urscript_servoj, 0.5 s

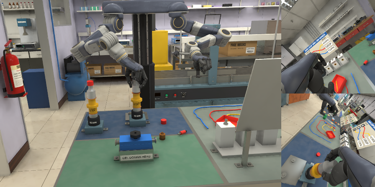R joints 41 64 -70 77 86 -76 -48, 535 -135 200, 0 -1 -100, 26 97 -1, 30, tips 15 25 124, 24 70 125, 7 70 125, -9 40 59, -21 40 53. L joints 72 68 -118 122 -15 -57 88, 499 208 213, 52 0 -85, -85 0 -52, 34, tips 16 -13 109, 15 -81 110, 6 -44 74, -9 -40 66, -21 -39 59. Torso joints 707. Base. Camera 1572 -255 488, -94 13 -30, 14 99 -3
servoj([0.7198, 1.1191, -1.2265, 1.3455, 1.5047, -1.3242, -0.8295]) # right
rq_move(176) # right
set_thumb([0.015, 0.025, 0.124]) # right
set_index([0.024, 0.070, 0.125]) # right
set_middle([0.007, 0.070, 0.125]) # right
set_ring([-0.009, 0.040, 0.059]) # right
set_little([-0.021, 0.040, 0.053]) # right
servoj([1.2575, 1.1877, -2.0604, 2.1237, -0.2536, -0.9968, 1.5352]) # left
rq_move(164) # left
set_thumb([0.016, -0.013, 0.109]) # left
set_index([0.015, -0.081, 0.110]) # left
set_middle([0.006, -0.044, 0.074]) # left
set_ring([-0.009, -0.040, 0.066]) # left
set_little([-0.021, -0.039, 0.059]) # left
set_torso([0.707])
set_base([0.000, 0.000, 0.0000])

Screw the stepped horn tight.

servoj([0.7880, 1.0083, -1.3246, 1.7215, 0.7671, -1.2697, 0.4214]) # right
rq_move(215) # right
set_thumb([0.017, 0.045, 0.119]) # right
set_index([0.022, 0.060, 0.123]) # right
set_middle([0.006, 0.059, 0.121]) # right
set_ring([-0.010, 0.042, 0.056]) # right
set_little([-0.021, 0.041, 0.051]) # right
servoj([1.2557, 1.1857, -2.0609, 2.1206, -0.2551, -0.9967, 1.5357]) # left
rq_move(163) # left
set_thumb([0.015, -0.013, 0.109]) # left
set_index([0.015, -0.081, 0.111]) # left
set_ring([-0.010, -0.040, 0.065]) # left
